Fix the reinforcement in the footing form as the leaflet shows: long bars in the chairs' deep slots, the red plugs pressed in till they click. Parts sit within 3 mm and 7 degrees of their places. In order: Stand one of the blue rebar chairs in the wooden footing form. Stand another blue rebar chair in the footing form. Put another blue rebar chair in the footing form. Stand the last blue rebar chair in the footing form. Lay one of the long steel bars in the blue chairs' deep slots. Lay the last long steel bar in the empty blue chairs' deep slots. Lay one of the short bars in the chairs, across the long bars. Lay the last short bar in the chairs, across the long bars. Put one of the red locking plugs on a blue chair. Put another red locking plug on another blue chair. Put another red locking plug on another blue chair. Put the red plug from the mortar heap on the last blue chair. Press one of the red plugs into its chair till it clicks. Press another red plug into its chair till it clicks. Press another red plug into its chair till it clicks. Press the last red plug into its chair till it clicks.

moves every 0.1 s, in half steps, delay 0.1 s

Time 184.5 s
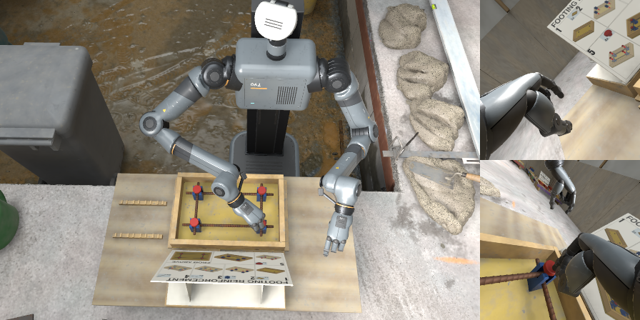C563 R508832353520596481572472436000t524544581i523547624m506544575r487540567e412785433 L570818327498592461530538587033t516488623i527420625m506456575r487460567e617815441

R502464499
R498466501i500499500
R498482501
R500496500
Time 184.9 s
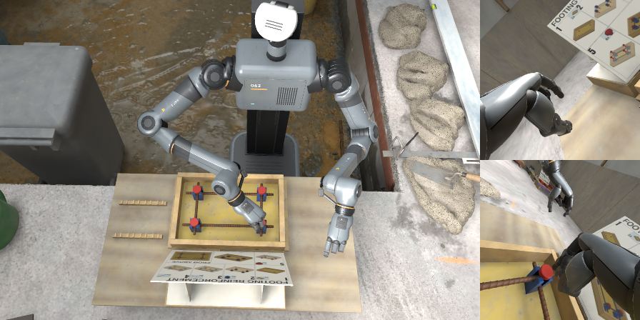C563 R508826353519597482572474436000t524544581i524548624m506544575r487540567e411782432 L571818326498592461530538587033t516488623i527420625m506456575r487460567e617815441

R500500500 L499502498
hold
hold
L501500502
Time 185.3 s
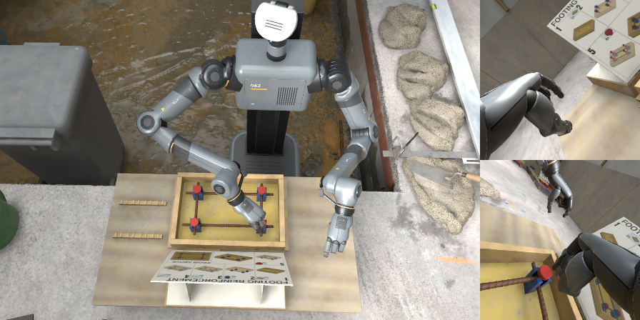C563 R508825353519597482572474436000t524544581i524547624m506544575r487540567e411781432 L570818326498592461530538587033t516488623i527420625m506456575r487460567e617815440

hold
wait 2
R499500513500496500500
R500498527500492500500
R502498548500486500500
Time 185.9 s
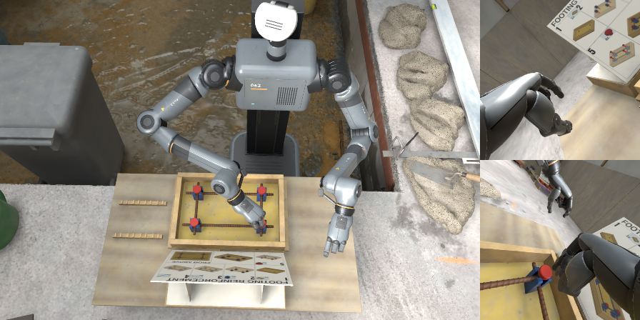C563 R508825354519597482573474436000t524544581i524547624m506544575r487540567e410781432 L570818326498592461530538587033t516488623i527420625m506456575r487460567e617815441

R503498567500480500500
R503496584500474500500
R505494594500470500500
R506496589502472499500
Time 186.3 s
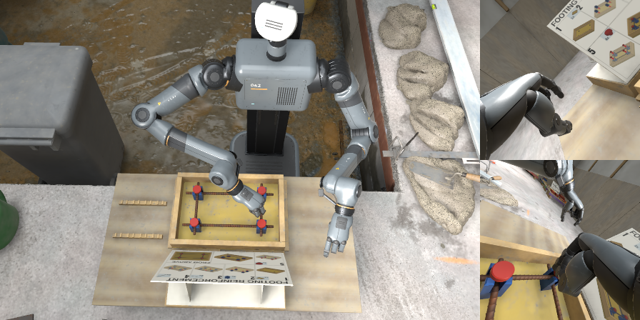C563 R508825367521597485581474448000t524544581i524547624m506544575r487540567e405776438 L570818326498592461530538587033t516488623i527420625m506456575r487460567e617815441

R505500577503476500500e481458521
R504502554501484502500
R501504533500490500500
R502506516502494499500
